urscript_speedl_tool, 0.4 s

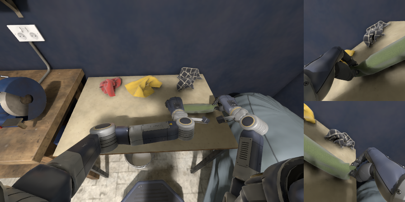R 358 542 421, -3 88 47, -5 -47 88, 1, tips 14 35 125, 22 49 125, 8 53 127, -12 47 122, -28 49 109. L 126 540 408, -3 88 47, 5 47 -88, 2, tips 13 -36 125, 21 -52 126, 5 -53 127, -13 -47 122, -28 -49 109. Base. Head -3 50. Camera 1402, 0 77 64, 100 0 0

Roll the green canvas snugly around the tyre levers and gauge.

speedl(in_tool([0.000, -0.057, -0.007, 0.00, 0.00, 0.00]), a=5) # right
rq_move(255) # right
set_thumb([0.000, 0.000, 0.000]) # right
set_index([0.000, 0.000, 0.000]) # right
set_middle([0.000, 0.000, 0.000]) # right
set_ring([0.000, 0.000, 0.000]) # right
set_little([0.000, 0.000, 0.000]) # right
speedl(in_tool([0.000, 0.060, -0.007, 0.00, 0.00, 0.00]), a=5) # left
rq_move(255) # left
set_thumb([0.000, 0.000, 0.000]) # left
set_index([0.000, 0.000, 0.000]) # left
set_middle([0.000, 0.000, 0.000]) # left
set_ring([0.000, 0.000, 0.000]) # left
set_little([0.000, 0.000, 0.000]) # left
set_base([0.000, 0.000, 0.000])
set_head([0.00, 0.00])
